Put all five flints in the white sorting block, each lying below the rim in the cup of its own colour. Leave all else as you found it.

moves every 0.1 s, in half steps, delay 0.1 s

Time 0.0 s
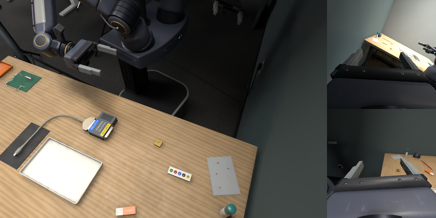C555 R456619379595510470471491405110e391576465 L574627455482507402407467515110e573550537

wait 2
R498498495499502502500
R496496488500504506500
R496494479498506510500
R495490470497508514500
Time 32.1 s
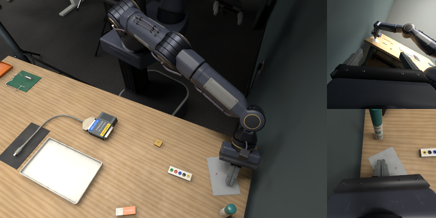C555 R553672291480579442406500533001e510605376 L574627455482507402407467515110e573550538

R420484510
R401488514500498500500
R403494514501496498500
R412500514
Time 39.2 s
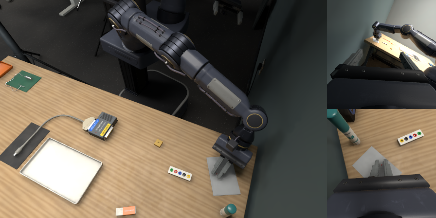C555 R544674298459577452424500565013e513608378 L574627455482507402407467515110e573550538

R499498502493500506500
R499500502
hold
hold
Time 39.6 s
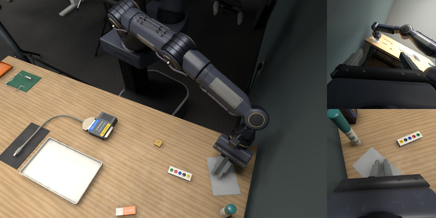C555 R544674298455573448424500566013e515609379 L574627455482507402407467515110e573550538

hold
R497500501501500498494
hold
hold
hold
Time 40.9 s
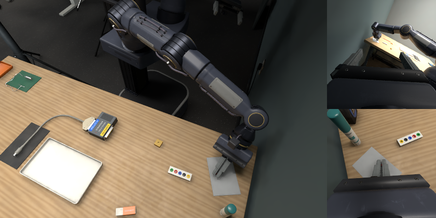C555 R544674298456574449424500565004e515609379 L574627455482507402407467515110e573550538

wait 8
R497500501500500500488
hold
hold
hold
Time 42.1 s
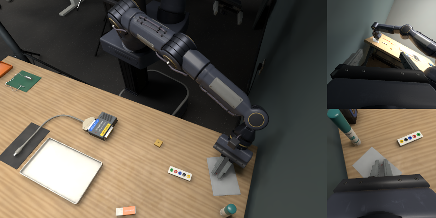C555 R545674298456574449424500565013e515609379 L574627455482507402407467515110e573550538

hold
hold
hold
hold
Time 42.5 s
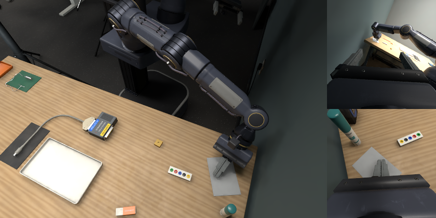C555 R545674298456574449424500565001e515609379 L574627455482507402407467515110e573550538

R493492501500498500500
R486486503500494500500
R467480502500486500500
R449480503500480500500
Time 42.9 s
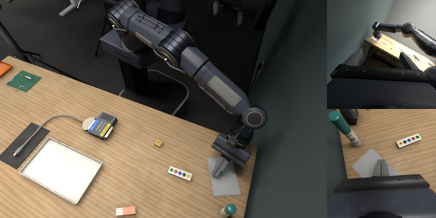C555 R543672298458573447422500563001e513604378 L574627455482507402407467515110e573550538

R427482505500478500500
R409488506500478500500
R402494507500476500500
R406500509502476501500
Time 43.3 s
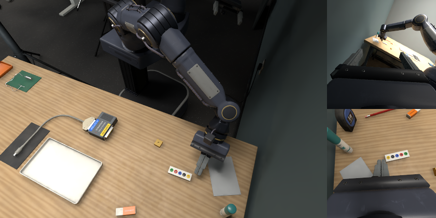C555 R526669299467573440413500549001e498584376 L574627455482507402407467515110e573550538

R428504507502478501500
R448506505501480498500
R466508503501484498500
R481506503500490500500
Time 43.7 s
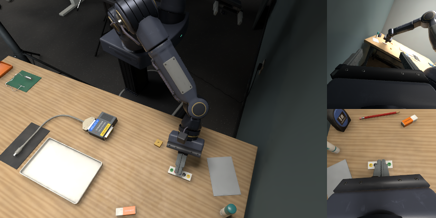C555 R512670300477573436406500535001e485573377 L574627455482507402407467515110e573550538

R493502501
hold
hold
hold
hold
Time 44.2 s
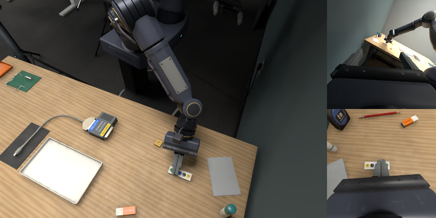C555 R510671300479573435405500531001e483572377 L574627455482507402407467515110e573550538

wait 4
R501502503
hold
R500502500
hold
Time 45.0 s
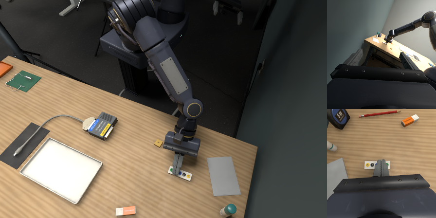C555 R510672300479573435405500531001e484572377 L574627455482507402407467515110e573550538

hold
hold
R499498502500500500512
hold
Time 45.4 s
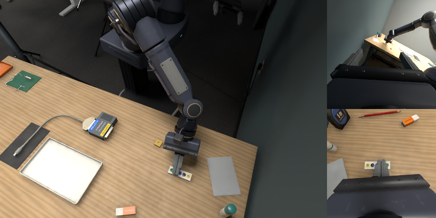C555 R510672300479573435405500531001e484572376 L574627455482507402407467515110e573550538

hold
hold
hold
hold
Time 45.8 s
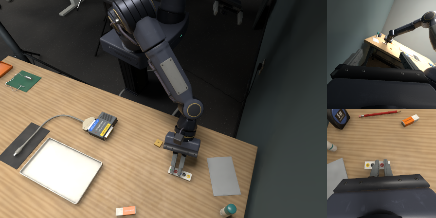C555 R510672300479573435405500531013e484572376 L574627455482507402407467515110e573550538

hold
hold
hold
hold
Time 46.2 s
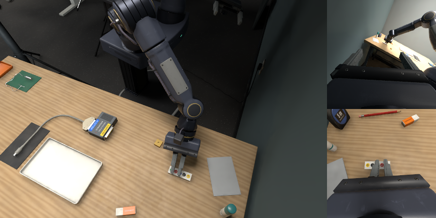C555 R510672300479573435405500531013e484572376 L574627455482507402407467515110e573550538

R498490504502496501540
R500482504503492499540
R501476507505484498540
R504470512510476497540
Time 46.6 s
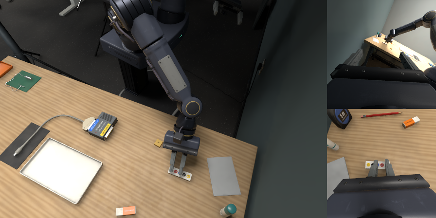C555 R510670300481574436404500528020e482571377 L574627455482507402407467515110e573550538

R507458516512474498540
R507450516509474499540
R507454516509474499537
R504466512509476499500
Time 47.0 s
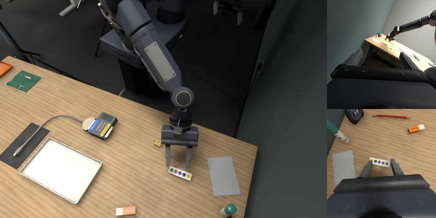C555 R512662303494579439400500510053e474563380 L574627455482507402407467515110e573550538

R504480506507484499500
R501490503504492500500
hold
hold
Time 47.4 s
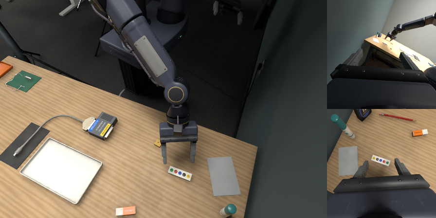C555 R513657304502582443400500497083e468561382 L574627455482507402407467515110e573550538

hold
hold
hold
hold
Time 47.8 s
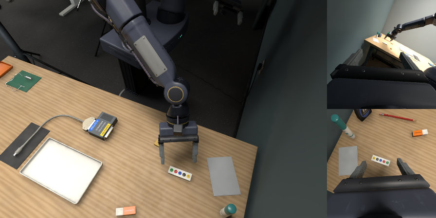C555 R513657304502582443400500497090e468561382 L574627455482507402407467515110e573550538

hold
hold
hold
hold
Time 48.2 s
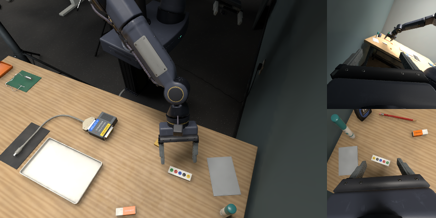C555 R513657304502582443400500497090e468561382 L574627455482507402407467515110e573550538

done
